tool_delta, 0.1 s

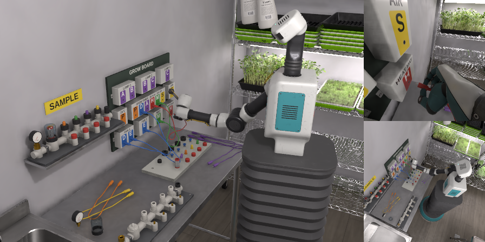R -26 875 2041, -46 83 31, 56 0 83, 2, tips 19 34 106, 19 56 108, 7 46 63, -11 43 55, -22 42 51. Base. Camera 975, 0 40 92, 100 0 0

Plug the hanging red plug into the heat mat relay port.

R504501504500500501498t502512494i501488493m500500500r501500500l500500500 B500500500
